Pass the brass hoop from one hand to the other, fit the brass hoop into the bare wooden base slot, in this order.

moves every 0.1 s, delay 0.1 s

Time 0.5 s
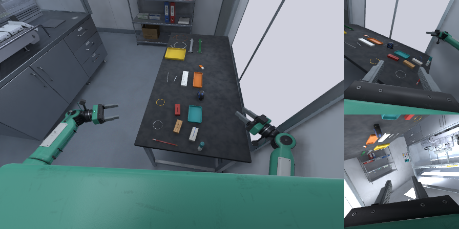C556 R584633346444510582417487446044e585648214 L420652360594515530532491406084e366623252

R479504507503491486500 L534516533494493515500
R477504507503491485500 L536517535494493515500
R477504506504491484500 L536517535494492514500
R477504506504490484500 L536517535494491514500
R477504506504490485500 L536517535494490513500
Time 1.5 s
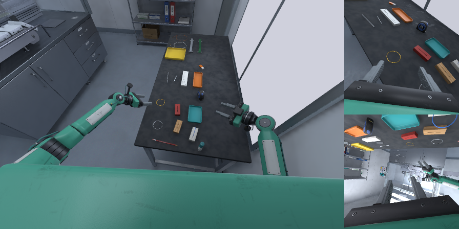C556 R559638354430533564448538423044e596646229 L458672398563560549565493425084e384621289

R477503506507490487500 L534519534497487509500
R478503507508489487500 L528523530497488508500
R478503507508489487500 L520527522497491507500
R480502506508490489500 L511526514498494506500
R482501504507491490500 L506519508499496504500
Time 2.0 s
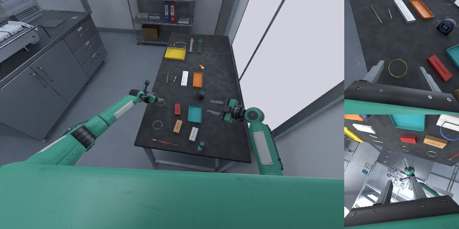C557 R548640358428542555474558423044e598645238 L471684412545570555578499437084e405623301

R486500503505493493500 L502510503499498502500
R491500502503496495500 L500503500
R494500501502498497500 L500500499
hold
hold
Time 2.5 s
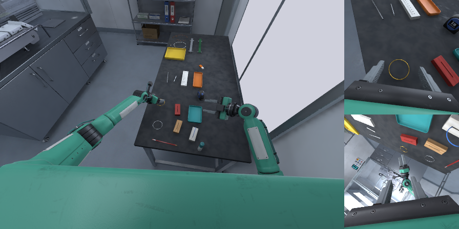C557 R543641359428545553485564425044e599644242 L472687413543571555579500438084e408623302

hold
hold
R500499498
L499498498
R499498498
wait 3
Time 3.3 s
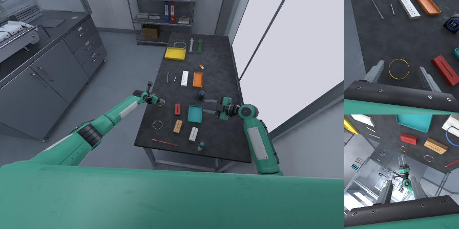C557 R543641359428545553485564425044e599644242 L472687413543571555579500438084e408623302

L502504501
L504510504
L506518508
L505524510
L504524506
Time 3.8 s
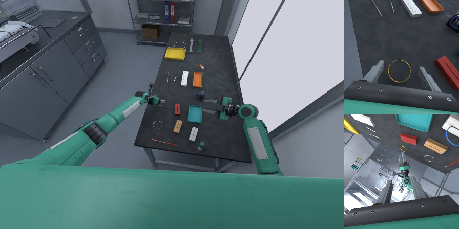C557 R543641359428545553485564425044e599644242 L474695417544571555579500438084e416623306

L502519502500499501500
L500511500
L500506499
hold
L500500499
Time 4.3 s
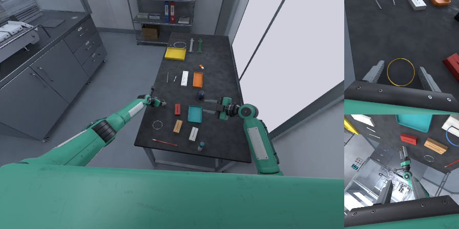C557 R543641359428545553485564425044e599644242 L474701417542572556579501439084e422623307

L500500499500500500475
hold
hold
hold
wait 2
R497500500501499499500 L501494496500501498500
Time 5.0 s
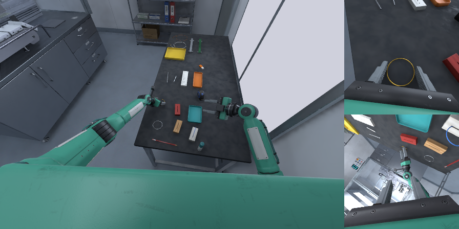C556 R543641359428545553485564425044e599644242 L474701418542571556579501439068e422623307

R494500501503497497500 L503486493500503497500
R489500503505495495500 L506473490500505495500
R485501505507493493500 L511464484499508492500
R482502506508491491500 L516462476498511489500
R480502506509490489500 L520463470498512487500
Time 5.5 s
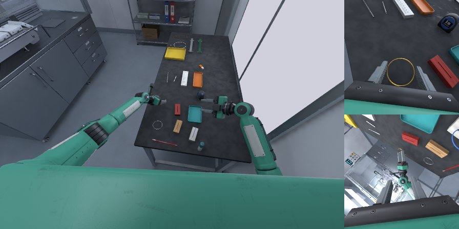C557 R538642361427547550496570429044e599644245 L478690413553568551573493432068e414624304

R479502507510490489500 L523467467498513486500
R479502507511489490500 L524471466498514486500
R479502507511489490500 L523473467498514486500
R479502507511490490500 L521474468498514486500
R479502507511490490500 L520476470499513486500
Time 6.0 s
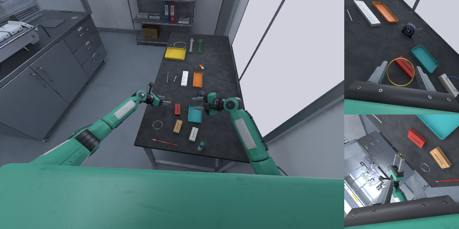C557 R526643366428552545526581447044e597642257 L490674395580552531550473417068e405628296

R479502507511490490500 L519477471499513486500
R479504508511490490500 L519478472499513485500
R479508509510490490500 L517478473500513486500
R480512509508491490500 L515481477500511487500
R483513508507493491500 L512484480500509489500e513507496
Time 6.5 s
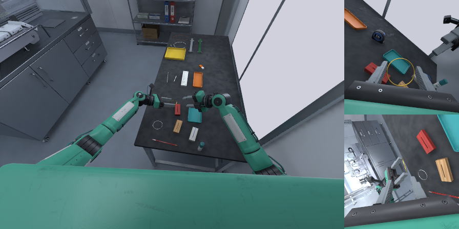C557 R516647371430558542548582469044e594640266 L500663381594531511523464410068e408632292

R488510506505496493500 L509488485500507492500
R492506504503498495500 L506491490500504495500
R496502501
L500499498500501499500
hold
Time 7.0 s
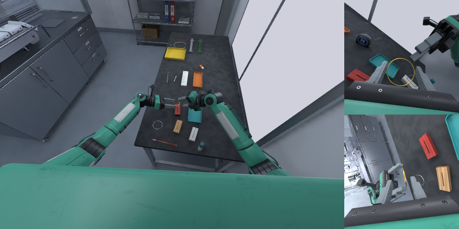C557 R512651373433561542556579475044e591639269 L502660377597523505513462409068e410633291

L500499499
hold
hold
R498504501500500500482
R495510503
R491513504
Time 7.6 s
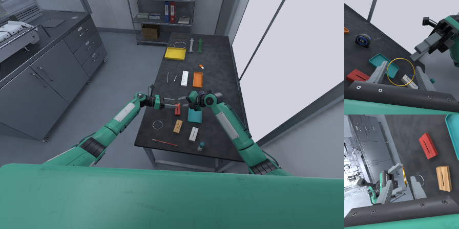C557 R511652374433561542556579475027e590640270 L502660377597522504513462408068e411633291

R489513505500500499500
R491510505
R494506504
R496502501
hold
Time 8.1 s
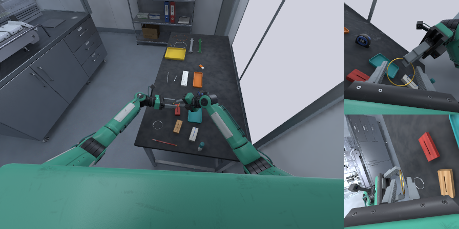C557 R507658376433561542556579475026e587640271 L502660377597522504513462408068e411633291

hold
R501499499500500500474
hold
hold
hold
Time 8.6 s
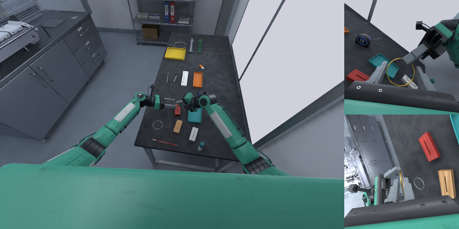C557 R507658377433561542556579475002e587640272 L502660377597522504513462408068e411633291

hold
hold
L500499499500500500526
hold
hold
hold
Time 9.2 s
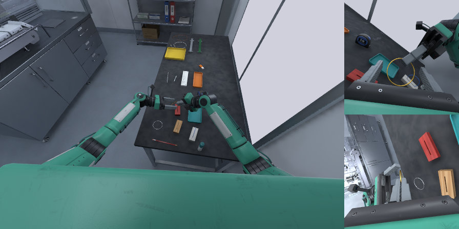C557 R507658377433561542556579475001e587640272 L502660377597522504513462409094e411633291

L497498499
L493497498
R499500498501500499500 L484495498
R499501496501501497500 L475493497500499501500
R499503493501501494500 L469491496500497503500
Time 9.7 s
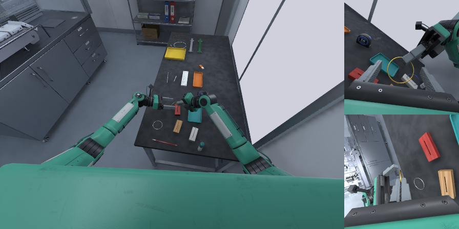C557 R507658376433562542557578475001e586640271 L499659377597523504513462409094e408633290

R500505491502502490500 L466491494501494507500
R500507488503502487500 L469491493501491510500
R499509486503502484500 L476492493501490511500
R499509485503503483500 L481493493501489512500
R500509485503503483500 L483493493501489512500
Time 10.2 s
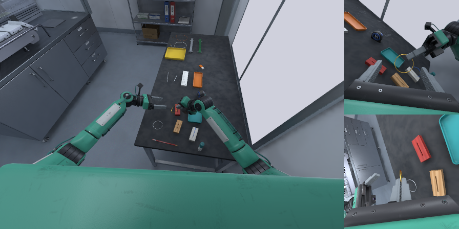C556 R507662371450573547572565476001e585641269 L483654375591537518531466411094e388628282

R501510485503503483500 L484493493501490511500
R500510484504503482500 L487493494501491509500
R500509484504503482500 L490495495501493507500
R500509484503503483500 L493497496501495505500
R501509484503503483500 L496498498
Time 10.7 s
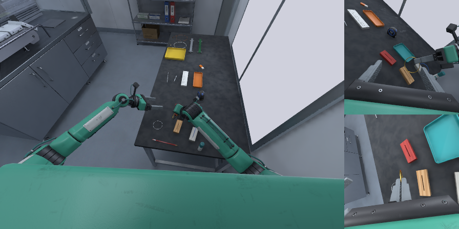C556 R506667364478581554588541475001e581643267 L476652372580551533550475417094e377622279

R501509483504503483500 L499499499500499501500
R500508483504503483500
R501509484503504483500
R502511488503504484500 L501498499
R502515493503503486500
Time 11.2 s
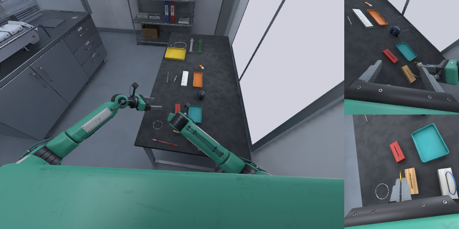C556 R507673356506580559594514471001e575645266 L475652372578552534552476418094e376622279

R503516497502502489500e493499505
R503514500501501493500
R503509501501500496500
hold
R501500499500500500500
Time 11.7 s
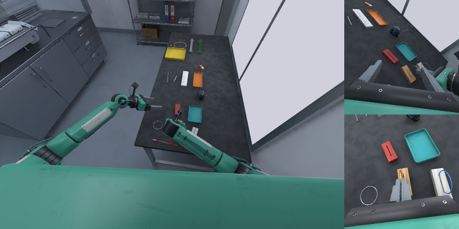C557 R508680355520576562595501469001e573645267 L475652372578552534552476418094e376622278

hold
hold
R500499499
hold
L502499499
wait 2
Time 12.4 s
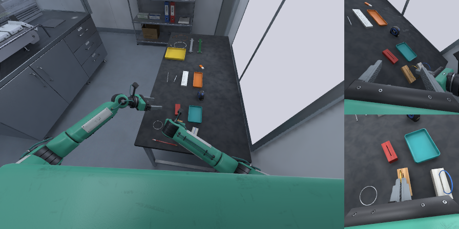C556 R507679355519577561595501468001e572645267 L475652372578552534552476418094e377622279

hold
R503501503
R505504506
R505506506499501499500
R504506504
R502503502500500500500
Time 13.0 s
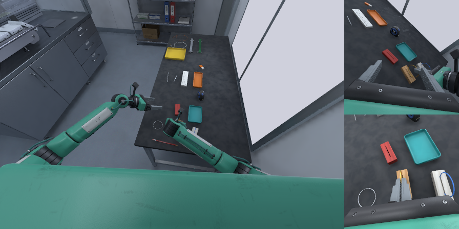C556 R509681357520577561595500468001e572645268 L475652372578552534552476418094e377622279

hold
hold
hold
hold
L501500499
R502499499
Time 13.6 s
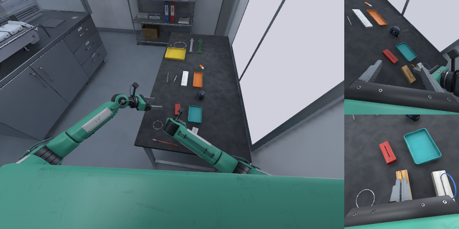C557 R509682358520577561595500468001e572645268 L475652372578552534552476418094e377622279

hold
hold
hold
R499498499
hold
hold
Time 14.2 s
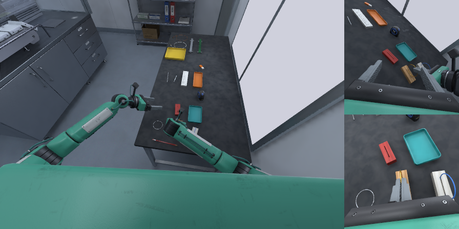C556 R509682358520577561595500468001e572645268 L475652372578552534552476418094e377622279

R500499499
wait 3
R501501498
R502502498
R502504498501500501500
R501505499
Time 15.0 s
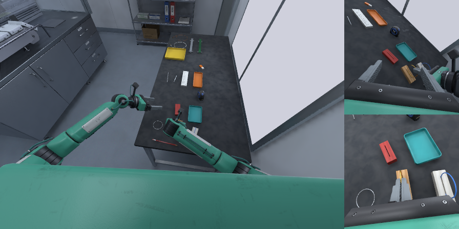C556 R509683358520577561595500468001e572645267 L475652372578552534552476418094e377622279

R501505499
R500504499
R500504499
R500505499
R501504499
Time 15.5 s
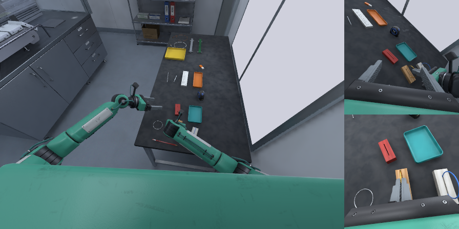C556 R509686358520577561595501468001e572645267 L475652372578552534552476418094e377622279

R501503499
R501502499
R501502499
R501503499
R501504499
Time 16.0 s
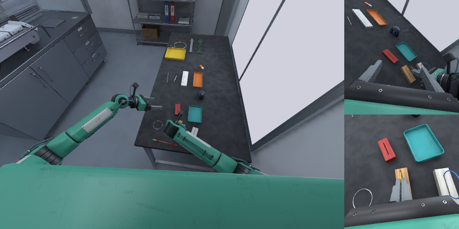C556 R509687358520576562595501468001e572645267 L475652372578552534552476418094e377622279

R501499499
hold
hold
hold
hold
hold
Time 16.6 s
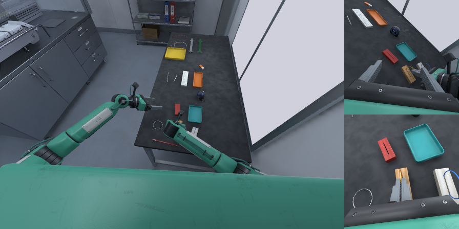C556 R509687358520577561595501468001e572645266 L475652372578552534552476418094e377622279

R501500499500500500520
hold
R501499499
hold
R501498499500500500529
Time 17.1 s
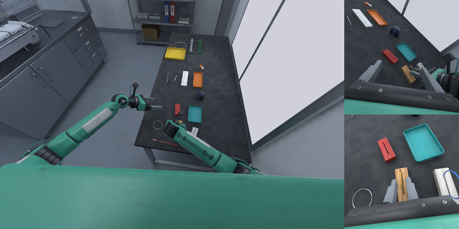C556 R509687358520577561595501468021e572645266 L475652372578552534552476418094e377622279

R500494497
R499488493
R498480489
R497472485500498500500
R497465481500494500500
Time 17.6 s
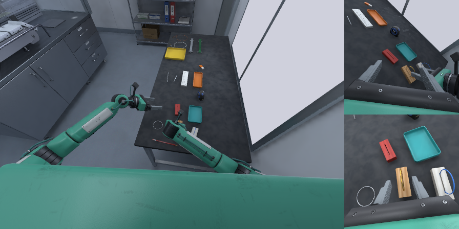C557 R508679354519577561595501469050e572646265 L475652372578552534552476418094e377622279

R498463478500490500500e517497500
R499466479500489500500
R500473484500490500500
R499481489500492500500
R499488493500495500500
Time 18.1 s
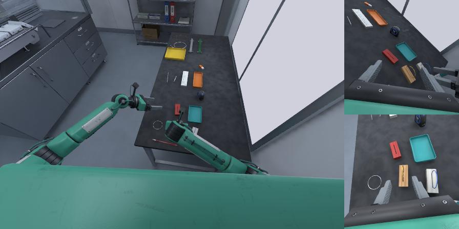C556 R507664345508577564599501486050e580645264 L475652372578552534552476418094e377622279

R500494496
hold
hold
hold
R501499499
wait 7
R501499499501499500500
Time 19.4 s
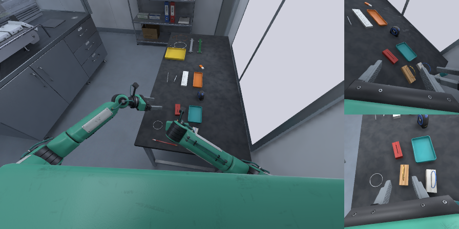C556 R506663344507577564599501487050e581645264 L475652372578552534552476418094e377622279

hold
R501499499500500500500
hold
hold
hold
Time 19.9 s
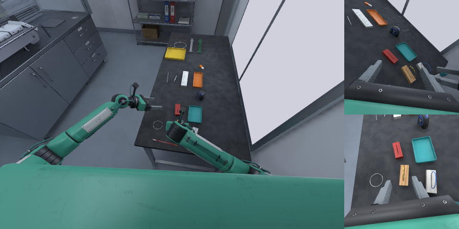C556 R507663344507577564599501488050e581645264 L475652372578552534552476418094e377622279

done
